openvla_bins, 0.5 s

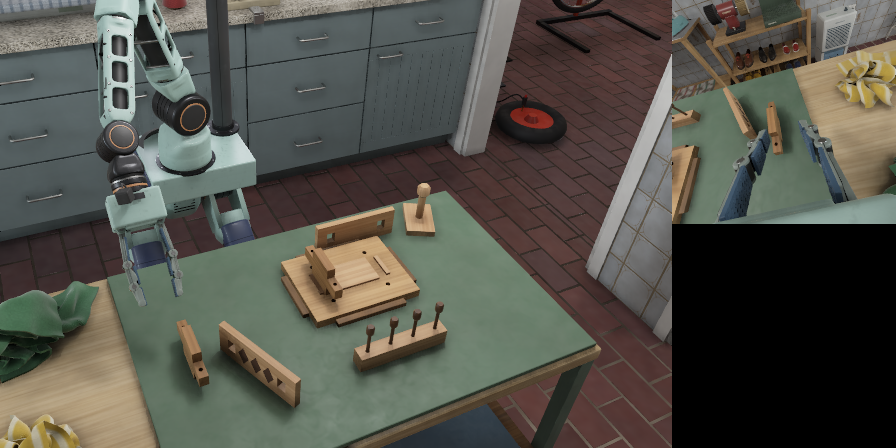R -320 119 1203, 28 96 -6, -89 24 -38, 52. Base. Camera 1017, 6 -77 -63

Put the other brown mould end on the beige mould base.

165 158 120 132 129 130 97 128 128 128
